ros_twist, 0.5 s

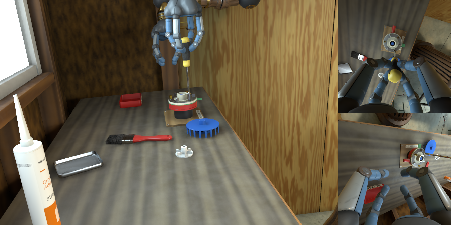R 633 -529 1142, 5 42 -91, 77 56 31, 53, tips 0 -36 178, 37 0 179, 0 36 179, -36 0 179. L 608 -274 1225, 0 0 -100, -61 -80 0, 27, tips 0 23 177, 22 0 177, 0 -23 178, -21 0 177. Base. Camera 863 868 1383, -14 -94 -32, -98 18 -9

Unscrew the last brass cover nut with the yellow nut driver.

right_twist: {linear: {x: 0.000, y: 0.000, z: 0.000}, angular: {x: 0.00, y: 0.00, z: 0.00}}
right_gripper: {position: 0.053}
right_thumb: {thumb_x: 0.000, thumb_y: 0.000, thumb_z: 0.000}
right_index: {index_x: 0.000, index_y: 0.000, index_z: 0.000}
right_middle: {middle_x: 0.000, middle_y: 0.000, middle_z: 0.000}
right_ring: {ring_x: 0.000, ring_y: 0.000, ring_z: 0.000}
left_twist: {linear: {x: 0.000, y: -0.002, z: -0.001}, angular: {x: 0.00, y: 0.00, z: 0.97}}
left_gripper: {position: 0.012}
left_thumb: {thumb_x: 0.000, thumb_y: 0.000, thumb_z: 0.000}
left_index: {index_x: 0.000, index_y: 0.000, index_z: 0.000}
left_middle: {middle_x: 0.000, middle_y: 0.000, middle_z: 0.000}
left_ring: {ring_x: 0.000, ring_y: 0.000, ring_z: 0.000}
cmd_vel: {linear: {x: 0.000, y: 0.000}, angular: {z: 0.000}}
